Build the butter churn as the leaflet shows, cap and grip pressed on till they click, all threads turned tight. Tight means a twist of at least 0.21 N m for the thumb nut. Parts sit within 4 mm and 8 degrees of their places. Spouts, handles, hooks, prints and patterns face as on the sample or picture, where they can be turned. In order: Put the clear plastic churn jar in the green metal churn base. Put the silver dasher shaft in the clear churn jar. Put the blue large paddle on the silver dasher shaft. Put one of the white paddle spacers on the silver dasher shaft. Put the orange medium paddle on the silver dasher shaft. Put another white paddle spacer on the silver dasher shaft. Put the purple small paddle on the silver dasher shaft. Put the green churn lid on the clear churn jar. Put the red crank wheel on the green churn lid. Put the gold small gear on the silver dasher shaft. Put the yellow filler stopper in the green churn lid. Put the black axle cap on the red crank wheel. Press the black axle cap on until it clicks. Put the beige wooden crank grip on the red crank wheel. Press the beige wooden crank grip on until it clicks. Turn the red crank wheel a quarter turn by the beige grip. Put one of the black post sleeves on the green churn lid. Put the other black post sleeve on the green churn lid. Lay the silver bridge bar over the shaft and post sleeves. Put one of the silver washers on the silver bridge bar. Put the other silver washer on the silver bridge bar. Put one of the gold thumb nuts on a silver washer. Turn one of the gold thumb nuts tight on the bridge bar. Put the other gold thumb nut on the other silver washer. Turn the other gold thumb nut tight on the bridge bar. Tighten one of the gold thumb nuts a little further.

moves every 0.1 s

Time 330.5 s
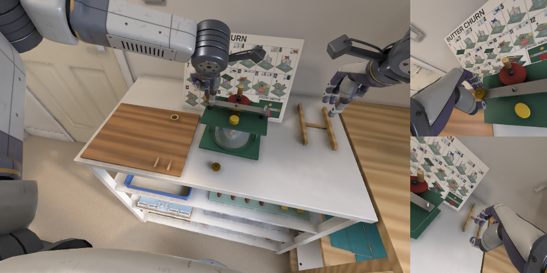C551 R580576342500600500528500596035t515522624i523572626m506572625r490541566l479539559e629517257 L505588366501600500510500401032t515476624i524430625m506430625r490459566l478461559e429519329 E512551

L500500501500438501500t500495500i500505500m500504500
L500500500500440501500t500495500m500504500e553503505
L501501499499458501500t500501500i500505500m500504500
L501500499499479501500t500499500i500501500m500499500
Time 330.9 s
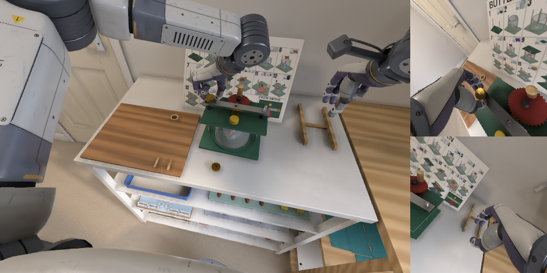C551 R580576342500600500528500596035t515522624i523572626m506572625r490541566l479539559e629517257 L505588366500600501582500443025t515473625i524434626m506433626r490459566l479461560e448520331 E512551

L500500499499495500500t501493498i499503499m500503499r500500499l500500499
L500500498t501486496i499506498m500506497r500500497l501500497
Lt502481494i498509497m500510496
L500500499500509500500t501483495r500500497
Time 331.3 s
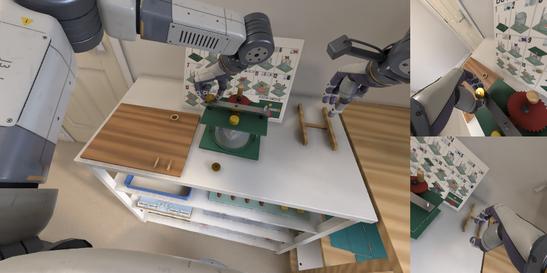C551 R580576342500600500528500596035t515522624i523572626m506572625r490541566l479539559e629517257 L505589366500600500585500447022t515471624i524435625m506433625r490459564l479461557e450520331 E512551

L499500499500530500500i498510497r500500497l501500497
L499500499500550500500t500486496i499509498m499508498e460493495
L499500499499560500500t500488497i499507498m500506498r500500497
L499500499499561500500t500486496i499508498m500507498r499500497l500500498e444501492
